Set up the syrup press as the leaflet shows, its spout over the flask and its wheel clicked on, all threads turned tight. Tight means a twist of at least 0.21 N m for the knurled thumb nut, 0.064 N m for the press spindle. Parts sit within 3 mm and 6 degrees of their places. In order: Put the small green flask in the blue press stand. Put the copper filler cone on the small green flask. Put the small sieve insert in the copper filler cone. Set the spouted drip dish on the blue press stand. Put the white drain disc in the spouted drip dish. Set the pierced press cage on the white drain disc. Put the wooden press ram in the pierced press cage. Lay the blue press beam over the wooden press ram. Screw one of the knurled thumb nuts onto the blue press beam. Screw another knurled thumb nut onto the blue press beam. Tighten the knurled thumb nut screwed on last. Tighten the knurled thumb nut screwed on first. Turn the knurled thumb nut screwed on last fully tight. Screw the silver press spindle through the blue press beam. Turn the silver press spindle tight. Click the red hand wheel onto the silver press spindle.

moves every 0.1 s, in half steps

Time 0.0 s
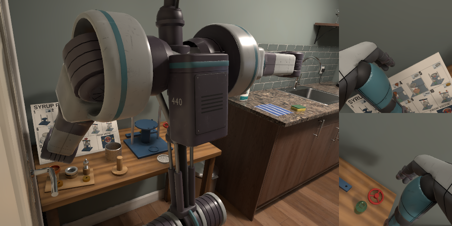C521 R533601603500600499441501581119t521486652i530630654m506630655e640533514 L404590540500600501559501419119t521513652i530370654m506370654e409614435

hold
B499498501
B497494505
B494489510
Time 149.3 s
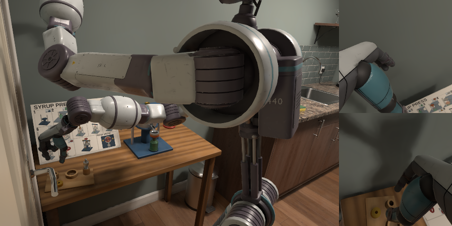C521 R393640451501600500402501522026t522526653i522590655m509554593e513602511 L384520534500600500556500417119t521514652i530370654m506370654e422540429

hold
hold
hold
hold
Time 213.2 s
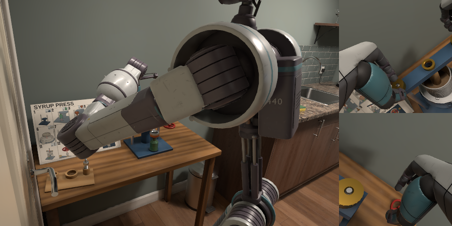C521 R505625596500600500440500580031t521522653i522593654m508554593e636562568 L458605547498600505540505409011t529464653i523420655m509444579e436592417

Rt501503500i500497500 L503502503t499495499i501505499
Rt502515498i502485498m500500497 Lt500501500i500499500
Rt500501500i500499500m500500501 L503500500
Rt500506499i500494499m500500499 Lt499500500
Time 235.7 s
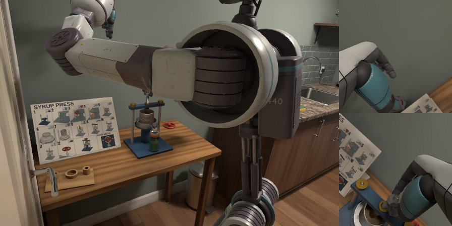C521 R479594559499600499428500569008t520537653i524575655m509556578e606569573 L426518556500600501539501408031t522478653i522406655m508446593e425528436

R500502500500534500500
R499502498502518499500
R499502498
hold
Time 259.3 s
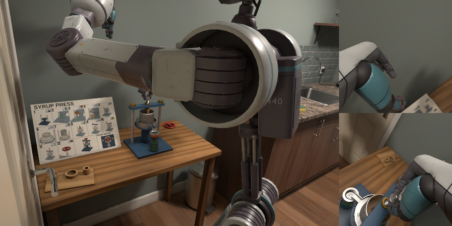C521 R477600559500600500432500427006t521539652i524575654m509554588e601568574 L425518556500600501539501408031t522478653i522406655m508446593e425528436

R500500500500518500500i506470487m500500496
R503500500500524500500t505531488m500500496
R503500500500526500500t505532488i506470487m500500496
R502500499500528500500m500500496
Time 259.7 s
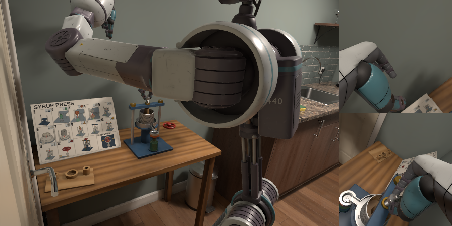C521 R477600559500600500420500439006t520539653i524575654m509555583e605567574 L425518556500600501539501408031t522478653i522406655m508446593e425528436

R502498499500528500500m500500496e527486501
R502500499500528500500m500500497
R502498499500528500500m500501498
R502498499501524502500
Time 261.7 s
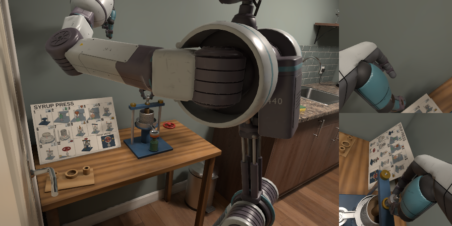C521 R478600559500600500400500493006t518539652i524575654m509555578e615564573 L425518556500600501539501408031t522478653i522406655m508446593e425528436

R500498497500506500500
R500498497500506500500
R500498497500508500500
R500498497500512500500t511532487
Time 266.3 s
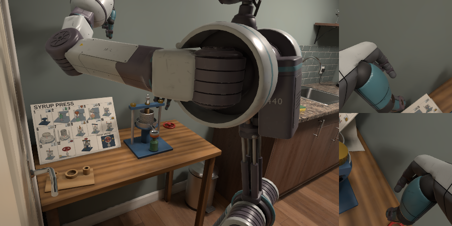C521 R499629603500600499406501535025t521526653i522589654m509555593e634560569 L425518556500600501539501408031t522478653i522406655m508446593e425528436

R543590561500514500500
R541590562500514500500
R540588566502514499500
R537586566503514500500
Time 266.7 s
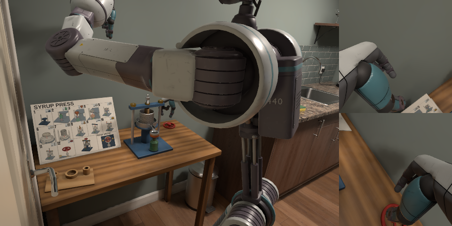C521 R509650618501600499411501546025t521526653i522589654m509555593e634565567 L425518556500600501539501408031t522478653i522406655m508446593e425528436

R532574560503512500500
R527560551502510499500
R514534530
hold
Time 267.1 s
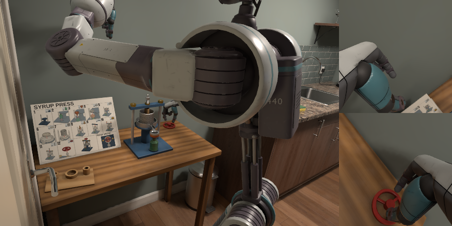C521 R514663628501600499414501552025t521526653i522589654m509555593e632570566 L425518556500600501539501408031t522478653i522406655m508446593e425528436

hold
hold
R500500500
hold
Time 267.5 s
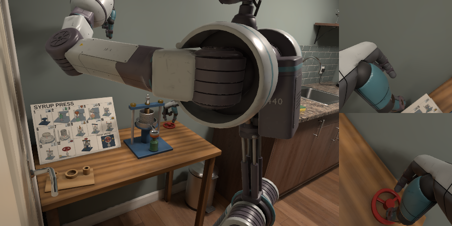C521 R514663628501600500414501552025t521526653i522589654m509555593e632571566 L425518556500600501539501408031t522478653i522406655m508446593e425528436

R500510503501502502500t500504500i500497500
R501524507t500504499
R501536507501502502500t501515497i502487498m500500497
R499536506t500501500i500499500m499500500
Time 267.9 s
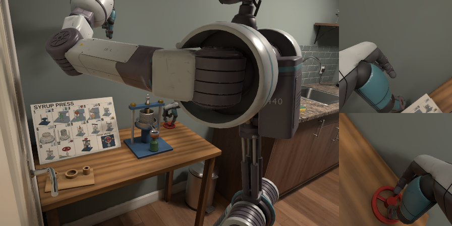C521 R514668629500600501415500553012t522536652i523581654m509555591e631573565 L425518556500600501539501408031t522478653i522406655m508446593e425528436

R500526503t501506499i501494499m500500499
R501514502t500494501i499505501m500500502
Rm500500501
Rt499494501
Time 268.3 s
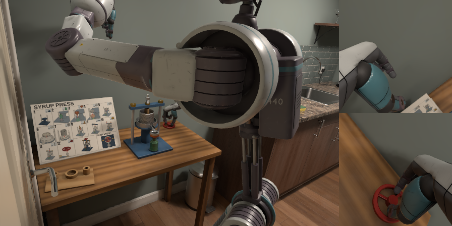C521 R514669630500600501415499553016t521533652i523585655m509554593e630575565 L426518556500600501539501408031t522478653i522406655m508446593e425528436

hold
Rt500494502
R502512499498498501500t500494502
R502514499t500494502
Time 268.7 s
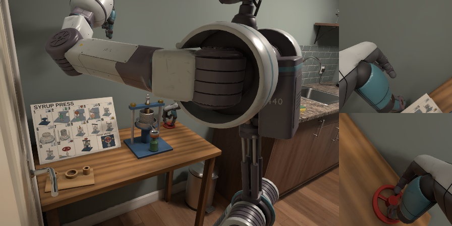C521 R514669630500600500415500552017t521532653i522586655m509555593e629575565 L425518556500600501539501408031t522478653i522406655m508446593e425528436

Rt500493501
hold
hold
Rt501492501
Rt500497501i500497500
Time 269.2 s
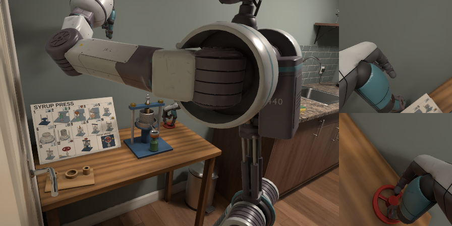C521 R514669630500600500415500552018t521532653i522585655m509555593e629575565 L425519556500600501539501408031t522478653i522406655m508446593e425528436

Rt501498500i501496500
Ri501496500
Ri500496500
Ri500496500
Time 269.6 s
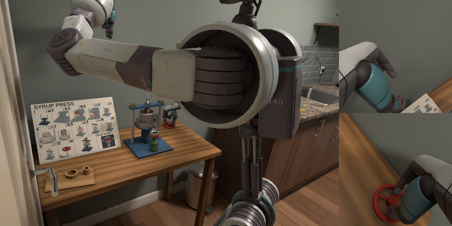C521 R514669630500600500415500552015t521533652i523582655m509555593e629575565 L426518556500600501539501408031t522478653i522406655m508446593e425528436

Ri500496500
Ri500496500
Ri500496500
Ri500496500
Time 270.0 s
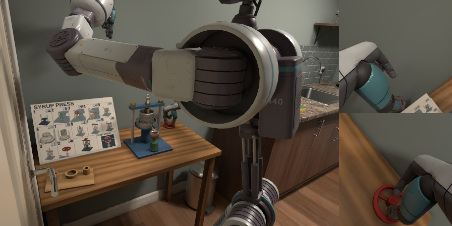C521 R514669630500600500415500552012t521532652i524576655m509555593e629575565 L425518556500600501539501408031t522478653i522406655m508446593e425528436

Rt500500501i500498499
Rt501506500i501493498m500500497
Rt501512498i502488496m500499496
R500500497t502513497i502486495m500500496e503492503
R495478494t502514497i503485495m500500496e507480505
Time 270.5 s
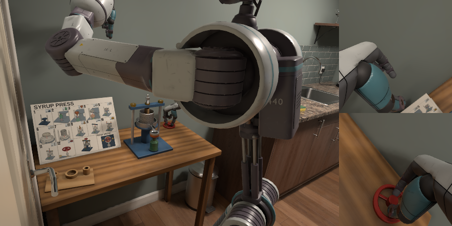C521 R514669629500600500415500552010t521534652i524575654m509554589e629574565 L425518556500600501539501408031t522478653i522406655m508446593e425528436

R484446484500498503500m500500496
R472414469i502486496m500500496
R463402453500498500500t502514497m500500496
R458400447
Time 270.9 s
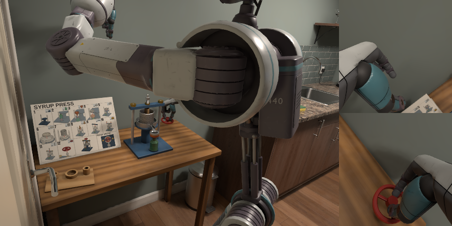C521 R509655624499600500414499551004t522538652i525570653m509555584e632568567 L426518556500600501539501408031t522478653i522406655m508446593e425528436

R458400449500498500500i502489497m500500496
R461406447t500505499i501495499
R465410449497498500500t498492503i498511504m500500511
R477440467497498500500t498496503i498508504
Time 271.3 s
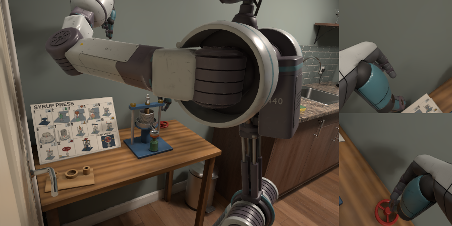C521 R501635613499600501414499550000t522544651i526564652m509554583e633563568 L425518556500600501539501408031t522478653i522406655m508446593e425528436

R491478486t499500502i499504503
Rt500505500i500496500
Rt500507500i501495500
Rt500506500
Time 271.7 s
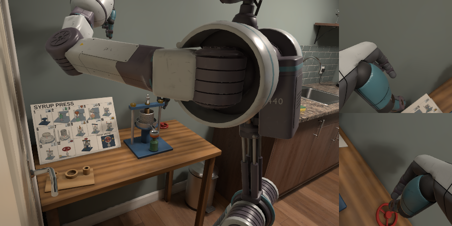C521 R500632611499600500413500550000t521545653i525567655m509554593e632562568 L425518556500600501539501408031t522478653i522406655m508446593e425528436

hold
R500500500t500501500i500501500
R499512508500488500500t500497500i499505500
R500532518500474500500t500493500i498510500 L500500500
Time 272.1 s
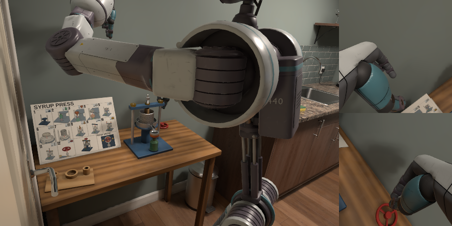C521 R500632612499600500412500547000t521547653i525567655m509554593e632563569 L426518556500600501539501408031t522478653i522406655m508446593e425528436

R501548526500464500500t500491500i498511500
R502552530500460500500t500489500i499511500
R503552529500460500500t500489500i499510500
R505552525500460500500t500491500i499508500
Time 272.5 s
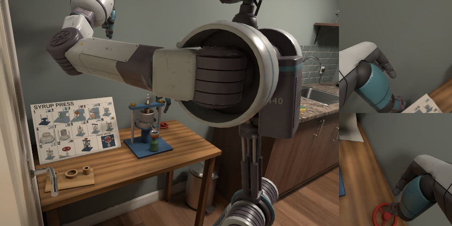C521 R500642617499600499402500522012t521535653i523581655m509555593e627567569 L425518556500600501539501408031t522478653i522406655m508446593e425528436

R506552523500460500500t500495500
R506550523502460499500
R504552523502460499500i500501499
R502552524502460499500
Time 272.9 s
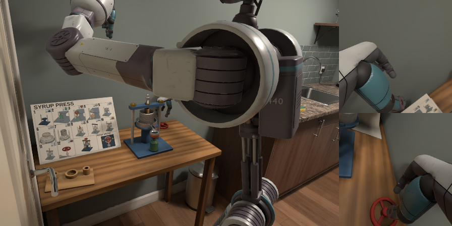C521 R501652622499600500400499494019t521530653i523586655m509555593e619574568 L426518556500600501539501408031t522478653i522406655m508446593e425528436

R504554523500460497500
R502552522500462497500
R499536514502472499500
hold
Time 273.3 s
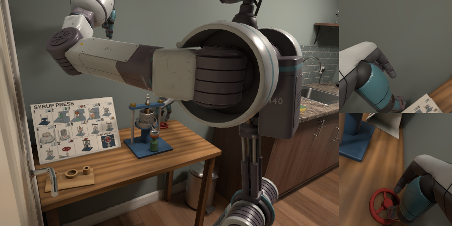C521 R501663626500600499405499469020t521530653i523586654m509555593e606581567 L425518556500600501539501408031t522478653i522406655m508446593e425528436

hold
hold
hold
hold
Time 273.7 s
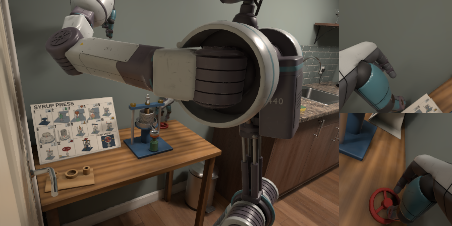C521 R502662626500600500405500468020t521530653i523586654m509555593e605581567 L426518556500600501539501408031t522478653i522406655m508446593e425528436

R499518498498502501500
R500534497498504501500
R500542497
R500532500
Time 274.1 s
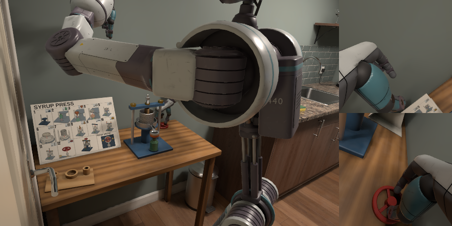C521 R501668626500600499405499469020t521530653i523586654m509555593e604584566 L425518556500600501539501408031t522478653i522406655m508446593e425528436

R500516500
R500506500
hold
hold
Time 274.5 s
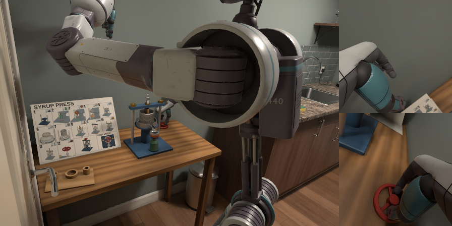C521 R501670626499600499405499470019t521530653i523585654m509555593e603585566 L426518556500600501539501408031t522478653i522406655m508446593e425528436

Rt500503500
Rt500506500i500497501
Rt500506500
Rt500505500i500496500
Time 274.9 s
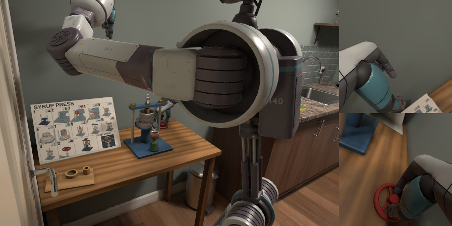C521 R501670626500600499405499469013t521535654i523583655m509555593e603585566 L425518556500600501539501408031t522478653i522406655m508446593e425528436

Rt500499500i500494500
Ri501494500
Rt500501500i500499500
Rt501508498i501496498m500500499
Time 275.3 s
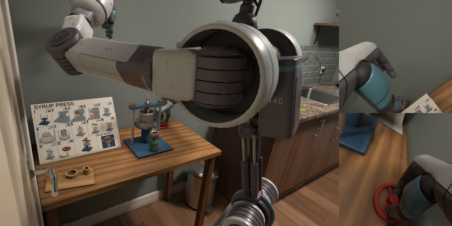C521 R501670626500600499405499469011t521535654i523579655m509555593e603585566 L425518556500600501539501408031t522478653i522406655m508446593e425528436

Rt501511497i501493497m500499496
Rt501508498i501494498
Rt500506499i501493499m500500496
Rm500500496
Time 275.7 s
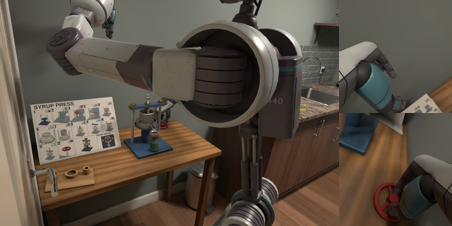C521 R501670626500600499405499469009t521537653i524578655m509554588e603585566 L425518556500600501539501408031t522478653i522406655m508446593e425528436

Ri501493498m500500496
Rt501509498i501492498m500500496
Ri501492498m500500496
Rt501510498m500500496
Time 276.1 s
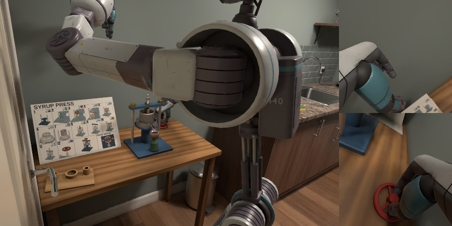C521 R501670626500600499405499469009t521537653i523578655m509554583e603585566 L425518556500600501539501408031t522478653i522406655m508446593e425528436

Ri501491498m500500496
R499496498m500501497
R498480494
R495456488
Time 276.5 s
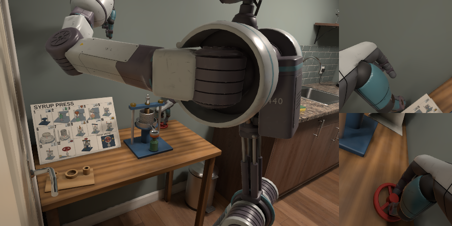C521 R501668625500600500405500469009t521537653i523578655m509555579e604584566 L425518556500600501539501408031t522478653i522406655m508446593e425528436

R488428473e534464513
R482408460i502490497m500501499e540456516
R477398451t501511497i502488496e538456515
R478402448t501513497i502487496e534462513
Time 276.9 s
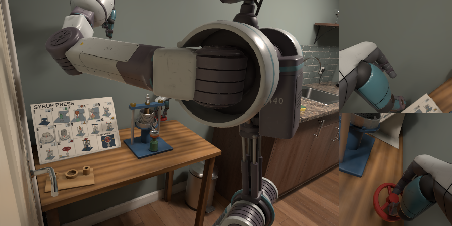C521 R497649617500600500405500470009t521537653i524577655m509556578e612576569 L426518556500600501539501408031t522478653i522406655m508446593e425528436

R479400450t501515496i502486496
R479400450t501516496
R479398450i502486496
R479398447t502515496
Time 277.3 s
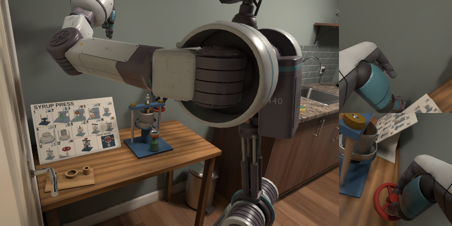C521 R493629607500600500405500469008t520538653i523578655m509556578e617569571 L425518556500600501539501408031t522478653i522406655m508446593e425528436

R481400446499502498500
R479402444
R479404444e503466510
R480404441498500501500
